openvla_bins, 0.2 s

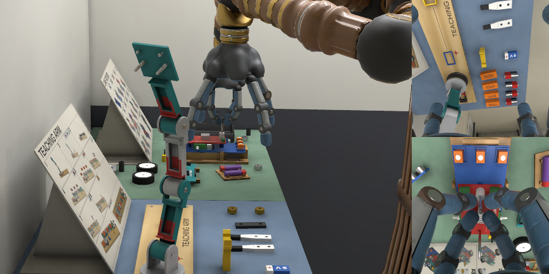R 53 -56 2168, -4 96 27, -69 17 -71, 18, tips 0 -20 177, 20 0 177, 0 18 177, -16 0 176. L 54 -23 1463, -3 96 27, 79 -14 59, 195, tips 0 110 179, 110 0 179, 0 -110 179, -110 0 179. Base. Camera 652, 2 -96 -27

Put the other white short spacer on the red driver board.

128 117 125 128 128 128 31 128 127 128 128 128 129 128 130 129 126 128 129 128 128 128 128 128 128 255 128 128 128 128 128 128 128 128 128 128 128 128 128 128 128
